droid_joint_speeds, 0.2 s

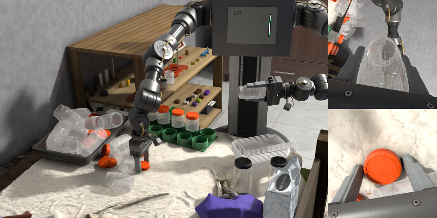R joints 80 20 -132 33 -52 30 -142, 650 -401 12, 0 0 -100, 98 -19 0, 64. L joints 65 42 -102 118 16 3 163, 467 2 267, 24 -97 0, 21 5 98, 54. Torso joints 497. Base. Camera 1963 1 923, -88 -20 -44, -20 98 -5

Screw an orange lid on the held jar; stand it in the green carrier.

[0.00, 0.00, -0.01, -0.01, 0.00, 0.01, 0.00, 0.78, 0.00, 0.00, 0.00, 0.00, 0.00, 0.00, 0.00, 0.59, 0.000, 0.000, 0.000, 0.00]
